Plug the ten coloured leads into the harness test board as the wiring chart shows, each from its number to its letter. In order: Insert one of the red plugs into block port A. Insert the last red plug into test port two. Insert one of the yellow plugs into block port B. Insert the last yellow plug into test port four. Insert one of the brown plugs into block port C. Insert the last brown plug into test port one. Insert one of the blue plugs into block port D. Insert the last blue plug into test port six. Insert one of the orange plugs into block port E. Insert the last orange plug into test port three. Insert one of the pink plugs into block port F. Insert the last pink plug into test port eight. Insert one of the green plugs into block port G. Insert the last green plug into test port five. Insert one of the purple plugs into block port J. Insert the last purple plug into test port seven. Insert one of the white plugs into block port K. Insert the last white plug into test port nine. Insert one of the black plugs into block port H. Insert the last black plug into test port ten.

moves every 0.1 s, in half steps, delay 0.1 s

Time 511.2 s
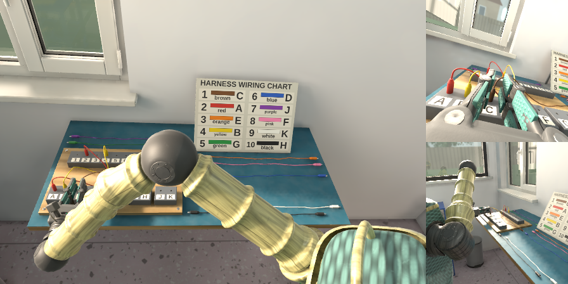C543 R414704406501501600600503499018e492613360

R545430514486538508500e531468524
R564444526486544508500e534472536
R583464540484546509500e534466521
R599480546484546509500e534460504
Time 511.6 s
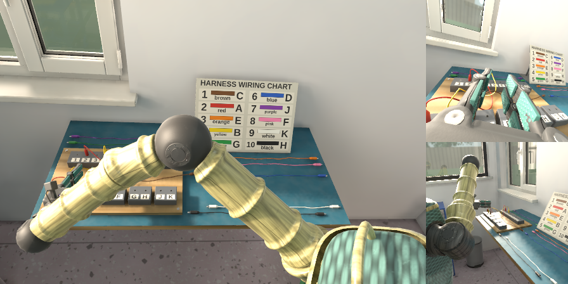C543 R423690409526512596596507473032e500606365

R609488546484546509500e536460505
R617496550482548509500e538460504
R619500553482548509500e539464512
R615500550484546509500e540468514
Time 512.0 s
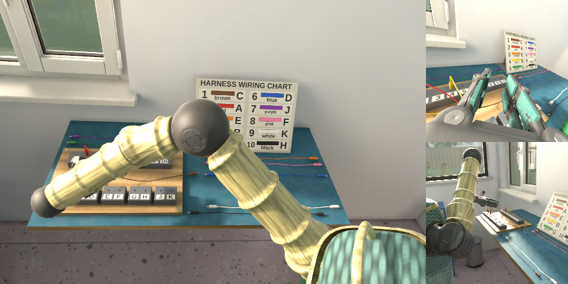C543 R446687420555525580581508442032e508597367

R615504550484546509500e548474539
R613512549485544510500e556482564
R610528548486538508500e555490573
R606542543489530505500e552498570
